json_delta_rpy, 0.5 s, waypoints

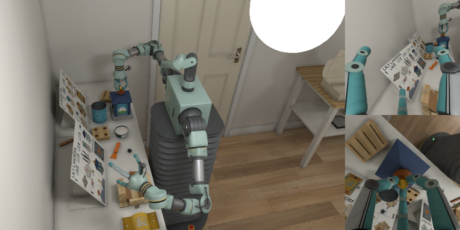R 322 -459 228, -2 2 -100, -14 99 2, 19, tips 0 -17 145, 16 8 145, -14 10 146. L 421 342 368, 49 -87 -7, -84 -50 22, 142, tips 0 82 147, 71 -41 147, -71 -41 147. Base. Camera 534 1266 1491, -25 -72 -65, -96 26 9

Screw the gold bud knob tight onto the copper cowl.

{"right": {"position": {"x": -0.5, "y": -0.1, "z": -1.0}, "rotation": {"roll": 0.0, "pitch": 0.1, "yaw": -14.3}, "grip": 0.03, "thumb": {"thumb_x": 0.0, "thumb_y": 20.9, "thumb_z": -11.8}, "index": {"index_x": -29.3, "index_y": -10.8, "index_z": -19.0}, "middle": {"middle_x": 24.0, "middle_y": -21.0, "middle_z": -18.0}}, "left": {"position": {"x": 0.1, "y": -0.3, "z": 0.1}}}
